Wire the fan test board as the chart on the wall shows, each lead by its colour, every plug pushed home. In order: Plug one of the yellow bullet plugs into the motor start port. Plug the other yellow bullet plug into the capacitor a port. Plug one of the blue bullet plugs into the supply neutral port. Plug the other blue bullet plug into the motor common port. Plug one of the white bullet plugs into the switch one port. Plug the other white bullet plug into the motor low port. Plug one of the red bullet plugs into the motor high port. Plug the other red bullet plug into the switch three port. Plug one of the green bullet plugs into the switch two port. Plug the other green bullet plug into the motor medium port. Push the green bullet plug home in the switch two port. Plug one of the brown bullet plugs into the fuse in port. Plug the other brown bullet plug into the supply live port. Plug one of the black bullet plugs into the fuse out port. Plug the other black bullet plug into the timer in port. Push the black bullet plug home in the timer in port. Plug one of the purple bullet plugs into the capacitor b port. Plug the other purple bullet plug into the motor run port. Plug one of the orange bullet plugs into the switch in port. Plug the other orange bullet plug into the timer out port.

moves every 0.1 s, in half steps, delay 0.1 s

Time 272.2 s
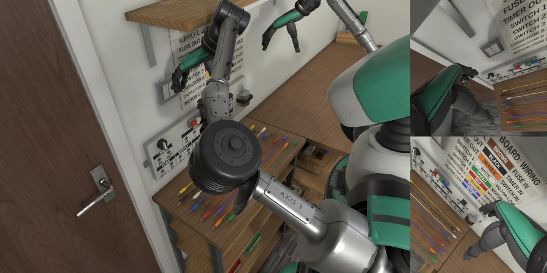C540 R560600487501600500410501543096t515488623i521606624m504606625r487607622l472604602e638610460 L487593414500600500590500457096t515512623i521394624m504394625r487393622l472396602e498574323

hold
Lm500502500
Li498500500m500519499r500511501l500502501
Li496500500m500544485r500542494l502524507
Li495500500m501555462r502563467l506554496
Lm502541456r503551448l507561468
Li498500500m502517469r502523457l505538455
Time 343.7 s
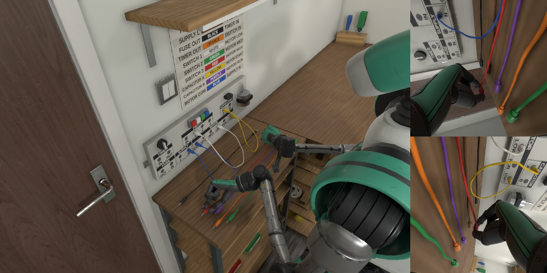C540 R561700481546554570418496557000t513536625i516558626m506545565r490541558l479540553e643677430 L485699394437554445568505427000t514464625i516442627m507456565r490459558l479460553e535679318

R520470472500464489500t502510497i502491497 L529468486489536500500t501490497i501511496
R516470477501464490500t501511497i501490497r499501499l500501499 L527468492487536499500t501488497i501512496
R508470486501466490500t501510497i501491497m500500499 L523468505489536498500t502486496i502513496m500500499r500500499
R500470492500468492500t501510497i501489496 L520466519490536499500t502485495i502514495m500500498r500499498l500499499
R490468502500470492500t501509498i501490497r500501499 L515462533490536499500t502490497i502511497
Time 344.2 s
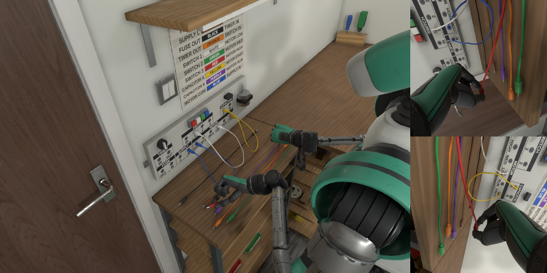C540 R564690474523551583403505524000t514536624i516558626m506545564r490542557l478542551e661667438 L492689393421550466537496407000t513464625i516442627m507455565r490458558l479459552e528674304

R483468506500470492500t501506498i501493498r500501500 L511460544490534499500t502491497i501510497m499500500r500500499
R480468509500470492500t501507498m500500501r500500501l501499501 L510458551490534499500t502489497i501511497m500500501r500501501l500501501
R480466509501472493500t501509497i501491497 L511460549490536499500i502512496
R480466509500472494500t502510497i502490497 L511460552490538499500t502487496i502514495m500500499r500500499l501500500
R480466509498470493500t502511496i502489496m500500499r500500499l500501499 L510460553490536499500t502485496i502515495
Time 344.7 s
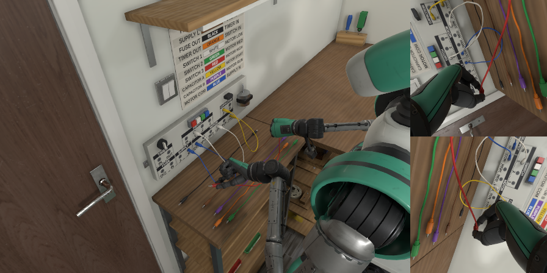C540 R559681476503549587401512497000t513536624i516558626m506545564r490542557l479541552e664658447 L495679406413549489505486401001t513465625i516443627m507455565r490458558l478459552e521672309

R479468511500470492500t502512496i502488496 L510462559490536499500t502484495i502515495r500499498l500499499
R476470513500470492500t502513496i502487495 L510466565490536499500m500500499
R474472514500470492500r500501499 L511468570490536499500i503516494
R471472514498470493500 L511470576490536496500
R468472514498470493500 L510472583490536496500
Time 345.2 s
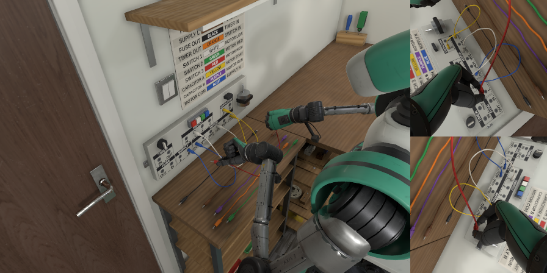C540 R551673478482549585407519469000t514536624i517558626m507545563r490543556l478542551e664648456 L498669425414549513472476407000t513464625i516443627m506455563r490457556l478458551e514668323

R465474514501470493500 L510474589490536499500
R462476517501470493500 L510480592490538499500
R461476515498470493500 L507490592491536497500
R458476515498470493500 L495522584494528497500
R457480517498470493500 L481556570496520499500
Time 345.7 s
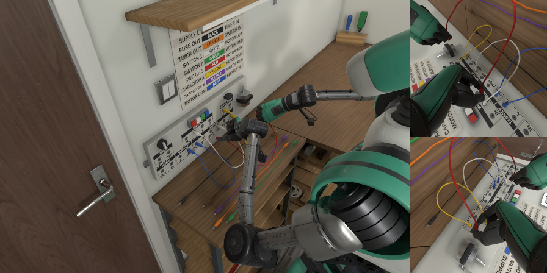C540 R542667482465551578419525447000t514537624i517558626m507545563r490543556l478542551e660642461 L501664447422552533446469422000t513464625i516443627m506455563r490457556l478458551e510661338

R458482515501472493500 L470580552
R461480513500474494500 L466582536
R472484509500480494500 L465560528501502499500
R480490506500486497500 L467530526
R490494502500492500500t502511497i501489497m500501499 L479510516
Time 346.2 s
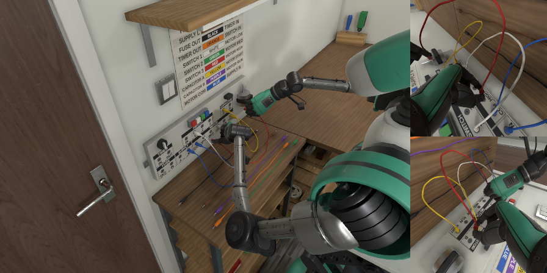C540 R530663485449554568437530429000t513537624i517558626m507545563r490543556l478542551e650641466 L493681462425554539439468428000t513464625i516443627m506455563r490457556l478458551e512660345

Rt502507498i500493498 Lt504484495
R500498500i500494498m500500501r500499501l500499501 Lt504486495i502514495
Rm500499502r500499502 Lt503490497i501510497
Rm500499503l501499502 Lt503491497i501509497m500500501r500500501l501501501
Rt501506498 Lm500500502r500501502
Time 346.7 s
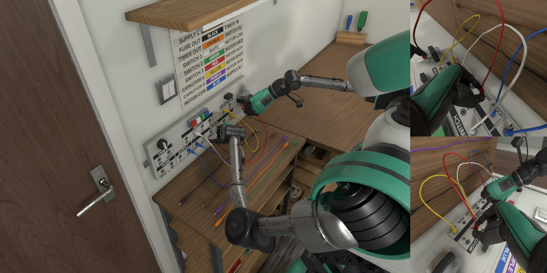C540 R529662485448554566438530427000t514536624i516559626m507545564r490542557l478541552e649641466 L491682463426554540439468428000t513464625i516443627m506455563r490457556l478458551e512659346

Lt502490497l501501502
Lm500501502
hold
L496500504
L489500512500502500500
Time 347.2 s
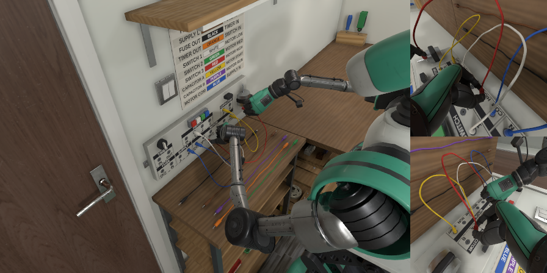C540 R529662485448554566438530427000t514536624i516559626m507544566r490542558l479541553e649641466 L491682463425554540439468428000t514464625i516442627m506456566r490458558l479459553e512659346

L488500516
L488500513500502500500
L492500509
L493498507
L495498506
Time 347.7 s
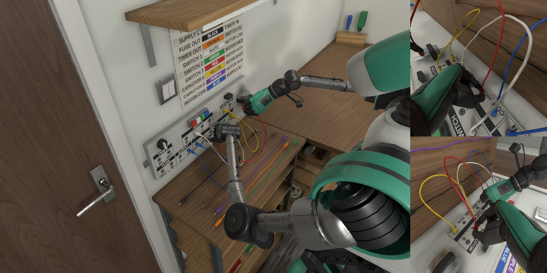C540 R529662485448554566438530427000t514536624i516559626m507544566r490542558l479541553e649641466 L488683467426554541438468429000t514464625i516442627m506456566r490458558l479459553e511657349

hold
Lt499489497i501511497
Lt499488496i501512496m500499499
Lt499486496i502514496m500499498r500499499l500499499
Li503515495r500499498l500499498
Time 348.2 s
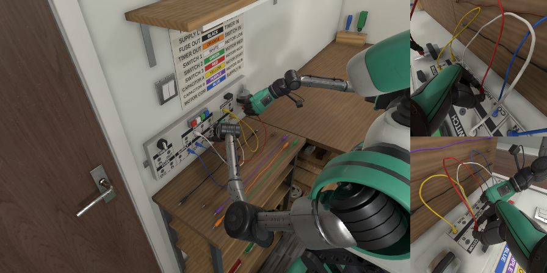C540 R529662485448554566438530427000t514536624i516559626m507544566r490542558l479541553e649641466 L488682467426554541437468429000t514464625i516442627m506456566r490458558l479459553e511657349

Lt500485495i503516494m500500498
Li503517494
Li502516494
hold
hold
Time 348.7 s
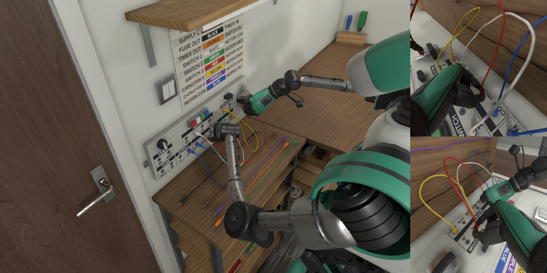C540 R529662485448554566438530427000t514536624i516559626m507544566r490542558l479541553e649641466 L488682467426554541437468429000t514464625i516443627m506455563r490457556l478458551e511657349

Lt501480493i503519493
L494500500499502501500t503470487i506530486m500500501r500500501l500500501
L490500502493508502500t504462480i508537479
L485500505489512503500t504462480i508538478m500499500r499500500l501500500
Rt500507498i501493498m500500501r500500501 L478500509489512506500m500500499
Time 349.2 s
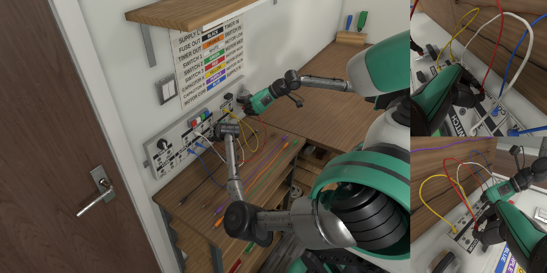C540 R529662485448554566438530427000t514536624i516559626m507544566r490542558l479541553e649641466 L487682467427555542435465432000t514463624i516443626m506455564r490457557l478458552e510655350

L476500513489510506500m500500499l500500499
L475500515493506504500
L474502516494504503500t506464481r500499499
L478502512
hold
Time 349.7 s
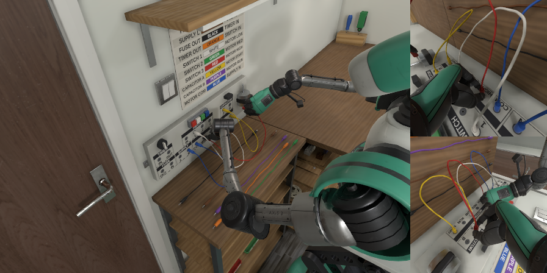C540 R530662485448553566438530427000t513536624i516559626m507544567r490542559l479541553e649641466 L485682469428555543432458440000t516461624i516443627m506455563r489457556l478458551e509651354

hold
L487504505t503469485i506534482
L494502500t501487496i502515495
L497502497t500501500i500499500
L503500494t500501500
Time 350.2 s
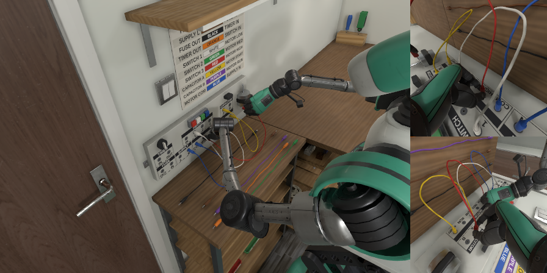C540 R529662485448554566438530427000t513536624i516559626m507544567r490542559l479541553e649641466 L485681469428555542432458440000t516461624i516442627m506455563r489457556l478458551e509652353

L515496484t500502500i500499500
R500498497 L532490469500498500500i500499499
R491498486 L541472456503494500500t500504500i499497499m500500501r500500501
R481498474 L544454448503488500500t499505500i499496499m500499504r500500503l500501501
R469498460 L535442440504482498500i499497499m500500505r500502506l501502505
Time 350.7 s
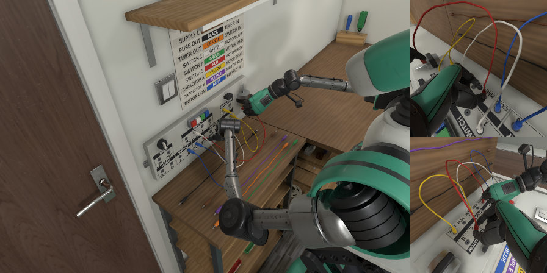C540 R528662484448554566438530427000t513536624i516559626m507544567r490542559l479541553e647642466 L492677462427554541434459437004t516465624i516438626m507455564r490457557l478458551e508655346

R460498449 L518440432506478500500i500500499m500501508r501504505l501501504
R454498443 L491456422506476500500r500502505l501501506
R452498441 L465476415506476500500t500501500i500501500m500500502r500501503
R450498439 L449488414507476498500m500500502r500500502l501501503
R449500444 L445490415507476498500r500500502
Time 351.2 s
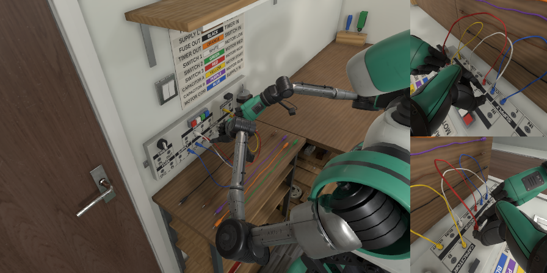C540 R517662470448554566438530427000t513536624i516559626m507544567r490542559l479541553e633648464 L491666441420553529448463423008t515469624i515437625m507456571r490460564l478461558e504658330

R445512468 L447492417506478500500l500500501
R443522496 L451494424503480500500m500500502l500500501
R450526519i501492498 L461496442503484500500
R458520530500498500500t501508498i501491498m500500499r500500499 L473496461503488500500
R470512529t502510497i502490497m500500498r500500498l500501499 L487498479
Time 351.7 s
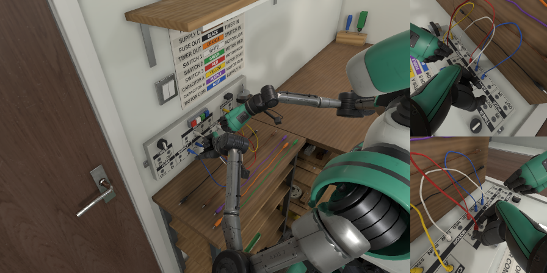C540 R502666466448554566438530427000t513536624i516559626m507544567r490542559l479541553e620650461 L478665422417553518461468414008t515469624i515437625m507456574r490460566l479461560e503657314

R479504522500500500500t502511497i502489496m500500497
R490500513t502510497i502490496m500501498r500501498l500501498
Rt501507498i500494498m500500499l500500499
R500498500m500500501r500500501l500499501
Rm500499502
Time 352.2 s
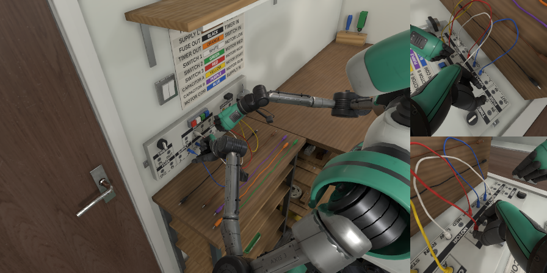C540 R498667470448554566439530427000t513536624i516559626m507545564r490543557l478542551e617650461 L477665420416552516463468413008t515469624i515437625m507456574r490460566l479461560e503656313

Ri501493498
R497500503
R492500512501502501500
R489500514501504501500
R489500512
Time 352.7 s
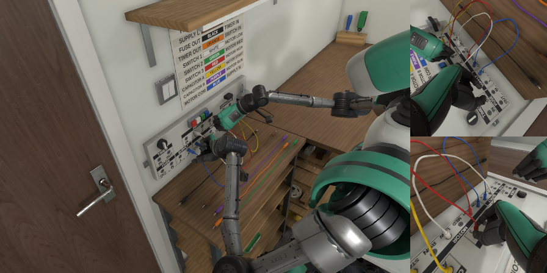C540 R497667471448553567438530428000t513536624i516559626m507544566r490542558l478541553e616649461 L477665420416552516463468413008t515469624i515437625m507456574r490460566l479461560e503656313

R493500507
hold
hold
R494498503504500496500t502508498i502491498m500500501r500499501l501500501
R490500507507500493500t502514495i502486495
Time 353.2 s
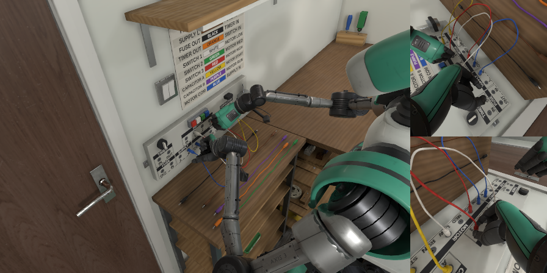C540 R496667473449553568437531428000t513536624i516559626m507544566r490542558l478541553e614649461 L477665420416552516463468413008t515469624i515437625m507456574r490460566l479461560e503656313

R485500513508496491500t503520493i503480492m500501499r500500499l500500499
R485500519510494490500t503523491i504477490m500501498l500501498
R485500519507494493500t504526488i505474488r499501498 L499500501
R484498520t504530486i506472486m500500498r499501498
R485500519501500499500t503532484i506468483
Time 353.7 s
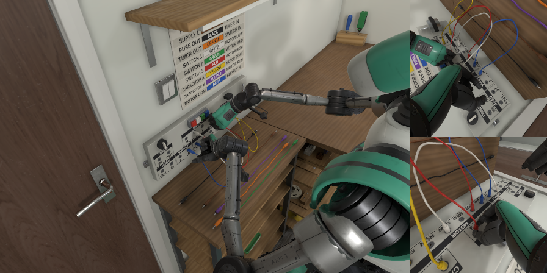C540 R494667474450553569442540428000t514537624i516558626m507545565r490542557l478541552e611646461 L477664420416552517463468413008t515469624i515437625m507456574r490460566l479461560e503656313

Rt504535482i507465480l500500499
hold
Rt504534482
Rt502526488i504473487
R495500509t500509497i501490497
R497500503t500499500i500501500
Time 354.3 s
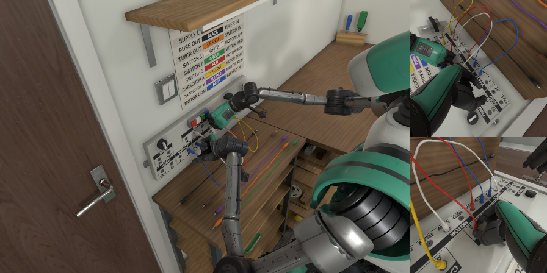C540 R493667475451553569443540428000t515538624i517558626m507545563r490543556l478542551e609646461 L477664420416552517463468413008t515469624i515437625m507456574r490460566l479461560e503656313

R500500500t500499500
R504498496t500498500i500501500 L500500500500498500500
R521494481t500498500i500502500 L505502494501494501500
R539488468500502500500t500496500i499504500m500500502r500499502l500500501 L512504487504490501500
R551474460499512504500i499503499m500499505l500499503 L521506481506484500500
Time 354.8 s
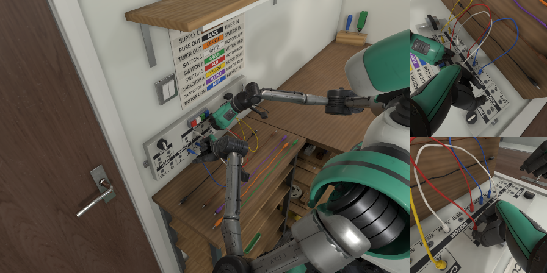C540 R497666471451553569442540429004t515534624i516562626m507545564r490543556l478542551e613647462 L478665419416552514466469411008t515469624i515437625m507456574r490460566l479461560e504658313

R557462460500524508500i499501499m500499504r500498506 L523508478507480501500
R563464468500530514500m499499507r500499504l501498505 L526512475507478501500
R567474481502532518500l501500503 L526514472507476501500
R572496494504532523500m500500505r500500502l500501503 L527514474509474503500
R577512503506530525500r500500502l500500502 L527512474509474503500
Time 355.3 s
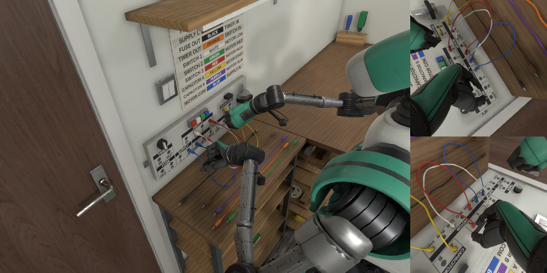C540 R515659465463546581421531447007t515531624i516563625m506543572r490541562l478540556e627652461 L484668411414551500486476404008t515469624i515437625m507456574r490460566l479461560e509663311

R578520508505528527500m500500502l500500502 L529512472507474501500
R578520508507528528500r500500502 L529512472507474501500
R578522508508528527500r500500502l501500501 L526512472509474503500
R577522506508526527500 L526514472509476503500
R577520506508526527500r500500501 L526514472507476501500
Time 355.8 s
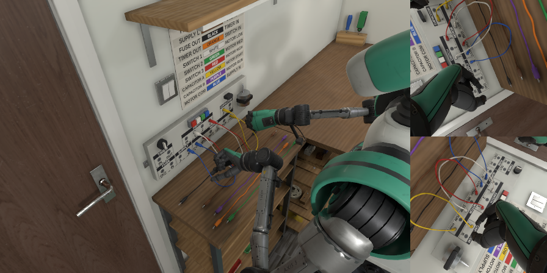C540 R534663468474535590406513468007t515531624i516563625m506543574r490541565l478540559e646656457 L491671404415550485507483402008t515469624i515437625m507456574r490460566l479461560e515667310

R578522508507528528500l500499501 L526512472506474503500
R577522509507528528500 L523514475506474503500
R575522508506528525500 L522518477507474501500
R574522509506530525500e544496473 L519522480509474503500
R574526509504532523500 L518522481509476503500
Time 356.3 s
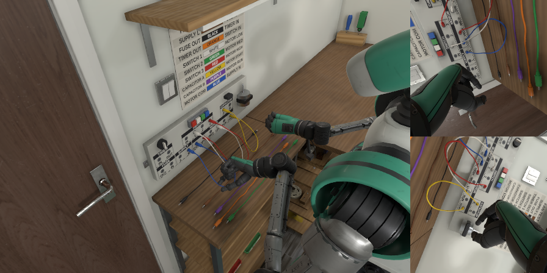C540 R555668471490526596401489492007t515531624i516563625m506543574r490541566l478539560e665656449 L498676397419550469530490405008t515469624i515437625m507456574r490460566l479461560e521672311

R568532512499534518500 L515524484507476501500
R561536514493536516500 L512526487507474501500
R550540514488536510500 L511530488509474503500e540520510
R540542516483536503500 L508532491509476503500e554524507
R530542515479534496500 L505534491507476501500e558522508
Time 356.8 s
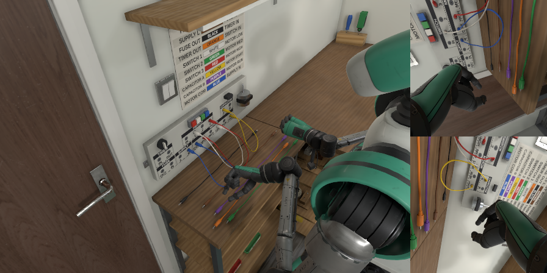C540 R572678474515532594406476524007t515531624i516563625m506543574r490541566l478539560e671658442 L502683392427552455551498414008t515469624i515437625m507456574r490460566l479461560e529677313

R523542513477532495500 L504534493507474501500e558520511
R519540512476532496500 L504536493509474503500e558516511
R519542515474532495500 L505538494509476503500e554514510
R516544515476530496500 L503542497507480501500e540508510
R515550514480528498500 L499546499504484501500e522504509
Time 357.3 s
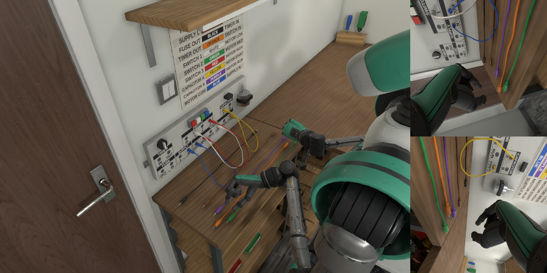C540 R580691477544551574418489557007t515531624i516563625m506543574r490541566l478539560e663668434 L504694390439555443571505430008t515469624i515437625m507456574r490460566l479461560e547682316

R506550511487522499500 L496540502504490501500e502502507
R499546507493514502500 L497530503503494500500e490500505
R497528503 L499516501
hold
L501500499500500500500
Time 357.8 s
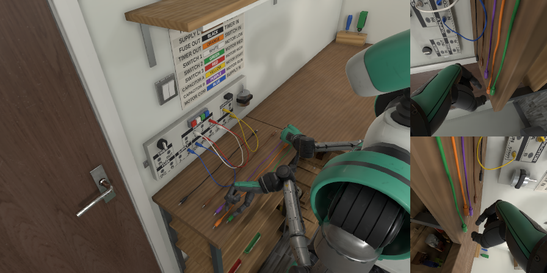C540 R581701479552556564425493566007t515531624i516563625m506543574r490541566l478539560e659672432 L503701390442556441575507434008t515469624i515437625m507456574r490460566l479461560e546682318

hold
R500502500 L500502500
R501514501500496500500 L500514503500498500500
R504526501500494500500 L500526503500496500500
R506530500500494500500 L501528501500496500500
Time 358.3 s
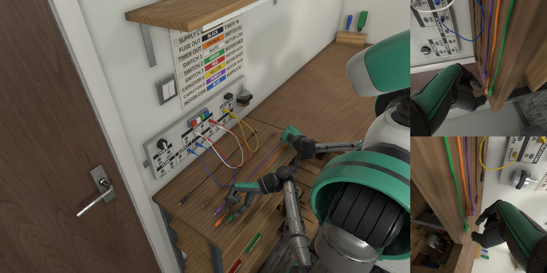C540 R581703479551556565424493565007t515531624i516563625m506543574r490541566l478539560e659671431 L503703390443556440575507435008t515469624i515437625m507456574r490460566l479461560e547682318

R503526500500496500500 L501526501
R500522500 L501522501
R500518500 L501518501
R500510500
Rt503499501 L499506499
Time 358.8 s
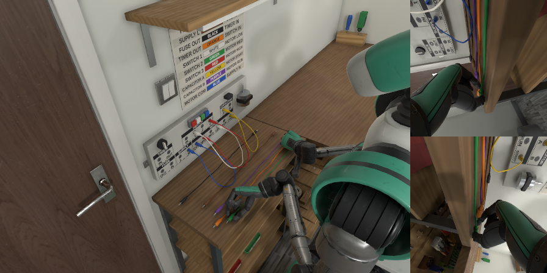C540 R581708479549556567423493563006t512532624i515563625m506543574r490541566l478539560e660671431 L504708391443556439576508436007t512469624i515437625m507456574r490460566l479461560e548682319

Rt504499501 Lt504501501
Rt505498501i500499500 Lt505501501i500501500
Rt504501500i500498500 Lt504498500i500503500
Rt503504500i500496500 Lt504495500i501505500
Ri500495500 Lt503495500i501506500
Rt503505500i501494500 Lt503494500i501507500
Rt503505500i501493500 Lt503494500i501508499
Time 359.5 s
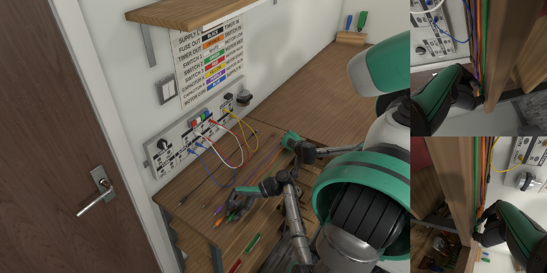C540 R581708479549556567423492563004t512533624i515562626m506543574r490541566l478539560e660671431 L504708391443556439576508436005t512467624i515438626m507456574r490460566l479461560e548682319

Rt503505500i501492499 Lt503494500i502510499
Rt502503500i501492499 Lt503498499i501508498
R503508500t503504498i502491497 Lt503492498i502513497m500500499r500500499l500500499
Rt503509497i502487495m500500497r500500498l501500498 Lt503487496i503518494m500500497r500500497l501500497
Rt504512496i503484494r500500497 Lt504484495i504520493
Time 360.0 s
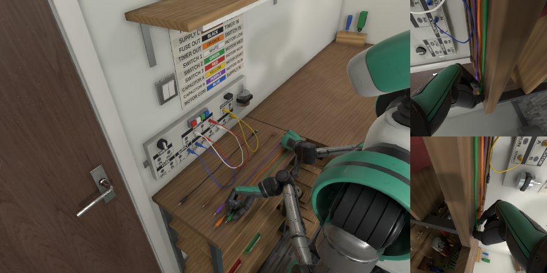C540 R581708479549556567423492563000t513536624i515560627m506543574r490541565l478539560e661671431 L504708391443556440576508435000t513464625i515441627m507456574r490460565l478461559e548682319

Rm500500497l501501497 Lm500500497r500500497l501499497
Rm500500497r500500497 Lm500500497r500500497l501500497
Rt503511497m500500497r500500497l501500498 Lm500500497l500500498
R501504499m500500497l500500498 L500506497m500500497r500500497l500500498
R501498499m500500497r500500497l500500498 L503502497
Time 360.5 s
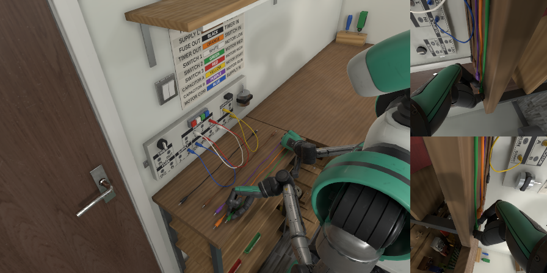C540 R581708479549555567423492563000t513537624i516559626m506543569r490541561l479540556e661671431 L503708391443555440576509436000t514462624i517441627m507456569r490460561l479461555e548682319

R500480497499498499500 L503488497m500500497r500499497l500499498
R497460494500494497500t502511496m500500497r500501497l500501498 L504472498499502499500
R490450493500484494500t501508498i501490497m500500497l500501498 L502458504497510500500t502487496i500517494m500500497r500499498l500499498
R480452492500472492500t501505498i500493498m500501498 L500454508493520499500t502491498i499513496m500500497r500499499
R474458495501466490500r500501500 L496460513491528497500t502492498i500512497m500499499r500498500l500499500
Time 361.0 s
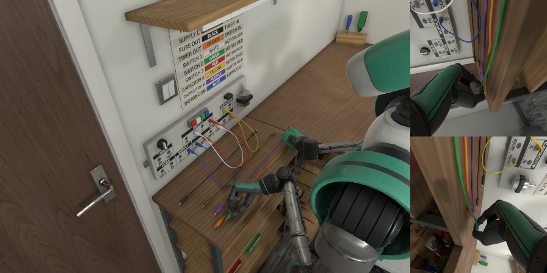C540 R580700478545554571417495556000t513536624i516558626m506544565r490541557l478541553e663668434 L504701391440555442573506432000t513463625i516442627m507456565r490459557l478459552e546682317

R472464495501464490500t501507498i501493498m500500501e517468538 L492468514491530497500i502511497m500500501
R470464497500464489500t502509497i502492497m500500501 L489470514492532500500t502489497r500500501l500500501
R472464498500464489500t502508498i501493498 L489470514492532500500m500500502
R472464498500462492500t502509497i501492497 L492472514492532500500e467488480
R470464497500462492500t501510497i501491497m500500499 L492472514490532499500l501500501e464486480
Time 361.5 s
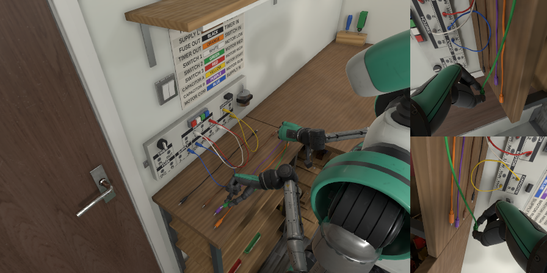C540 R571690477524551583403504525001t514536624i516558626m506544565r490542558l478541552e667659443 L501692396426551456550499414001t513467626i517445626m507456566r490458558l478459553e539680312

R467464497501462490500i502489496r500501499l500501499 L490470513490532499500t501488497i501507498
R463464498501464490500t501512496i502488496m500501498 L489470514493532499500
R458466498498464490500t502513496i502487496r500501498 L489470517493532499500t501486496i501509497m500500499
R452466496498462490500 L488472519490530499500i501507497
R445466495501462490500m500500499 L486472520490530499500t502485496i501508497l500500499
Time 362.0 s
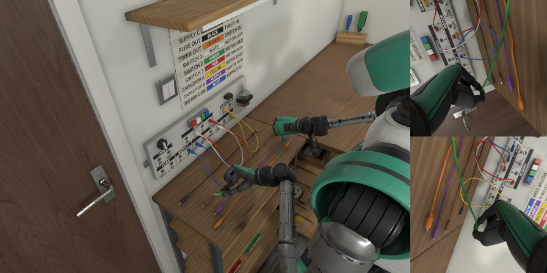C540 R560680476498549587401513491000t513536624i516558626m506545563r490543556l478542551e667651452 L498685401416549476523491403001t512467626i517446626m507455566r490458558l479459553e530676308

R440466496501464490500i502487495 L484472523491532497500i501509497m500500499r499499499
R435466496498464490500 L481472526493532499500t503483495i501510496
R431466495498462490500 L480472528492532500500t504482494i502511496m500500498r500499498l500499499
R429468494498462490500 L480474530490532499500t504481494i502512496
R428468495500462492500 L478474535491532497500
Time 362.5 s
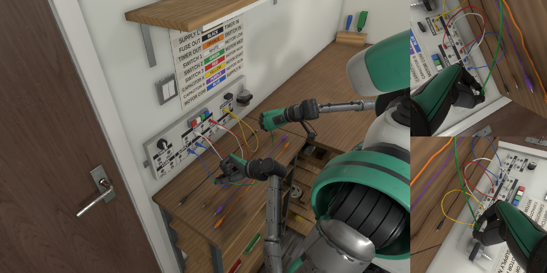C540 R544672475476550583410521461000t513536624i516558626m507545563r490543556l478542551e658649458 L494678408413548494497483402001t512467626i517446626m507455564r490457557l478459552e522672307

R428466495500462492500 L477472536491532497500l500500499
R426468497500462489500 L476472535491532497500t504481494
R422484498500464489500 L474474536493532499500
R419508501500468492500 L474474536493532499500
R429548505498480496500 L474474536490532499500
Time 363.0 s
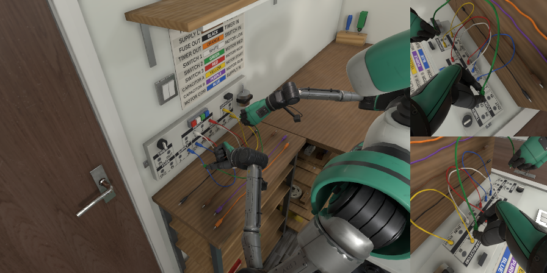C540 R523665473454553571431529433000t513536624i516558626m507545563r490543556l478542551e641646465 L488671418415550516468475409001t512466625i517446626m507455563r490457556l478458551e512665310

R439576506499492499500 L474472536490532499500
R445574495500498500500 L476474535493530499500
R443556482 L478476532493526499500
R447534480 L484482523494522497500
R454518484 L488486516496516499500
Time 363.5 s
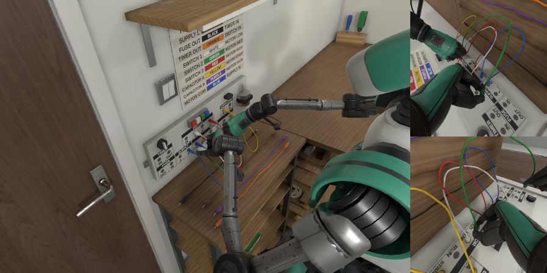C540 R503681471448554566439530427000t513536624i516558626m507545563r490543556l478542551e623653460 L481664429423553536443468424001t511466625i517446626m507455563r490457556l478458551e502655317

R474508492 L493492507
R491504497t503510497i502488496 L500498503500502500500t504484495i501508497
Rt502506498i501492497 Lt504488497i500506498l501500501
Rt502505499i501493498m500499501r500500501 Lm500500502r500500502l501501502
Rm500499502r500499502l501499501
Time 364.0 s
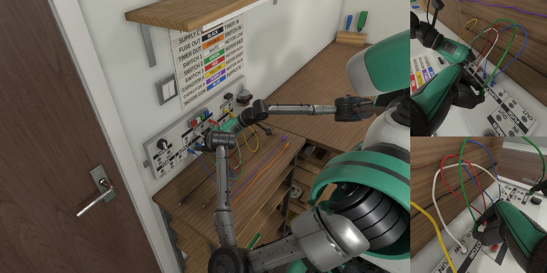C540 R499682470448554566439530427001t514535624i516557626m507545563r490543556l478542551e620653459 L480662431425554539439467428001t512467625i516446626m507455563r490457556l478458551e501655318

Rm500499503l501499502 Lm500500502r500501502
Rr500499502
hold
hold
hold
R492500506
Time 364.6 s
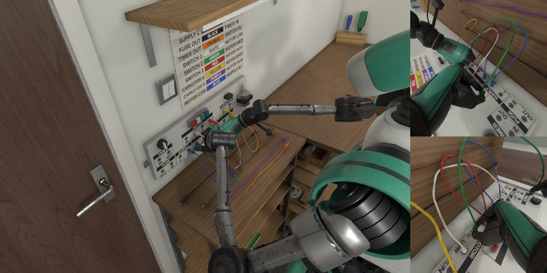C540 R499682470448554566438530427001t514534625i516557626m507544566r490542559l479541553e620653459 L480662431425554539439467428002t512467626i516446626m507456565r490458558l479459553e501655318

R486498512501500501500
R486498512
R489498509
R493498504
hold
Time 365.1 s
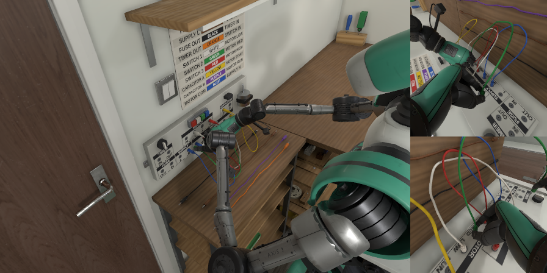C540 R496682472448553567438530427001t514534625i516557626m507544566r490542559l479541553e617653459 L480662431425554539439467428002t512467626i516446626m507456565r490458558l479459553e501655318

hold
hold
Rt502511497i502489497m500500501
Rt502517494i503484494m500501500
Rt502518494i503482493m500501498r499501498l500500499
Rt503519494l500501498
